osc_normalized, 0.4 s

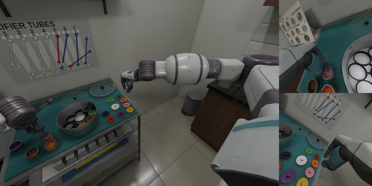R 693 -359 1000, 24 0 -97, 97 -2 24, 3, tips 21 41 153, 24 75 155, 8 54 93. L 761 135 903, -9 -6 -99, -87 -49 11, 0, tips 21 -47 153, 25 -65 155, 9 -54 89. Base. Camera 196 -55 1421, 60 -50 -62, -64 -77 0

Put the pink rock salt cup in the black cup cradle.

[0.000, 0.000, 0.000, 0.000, 0.000, 0.000, 0.95, 0.000, 0.000, 0.000, 0.000, 0.000, 0.000, 0.000, 0.000, 0.000, -0.020, -0.096, 0.446, -0.001, 0.000, -0.138, 1.00, 0.000, 0.000, 0.000, 0.000, 0.000, 0.000, 0.000, 0.001, -0.025, 0.000, 0.000, 0.000]
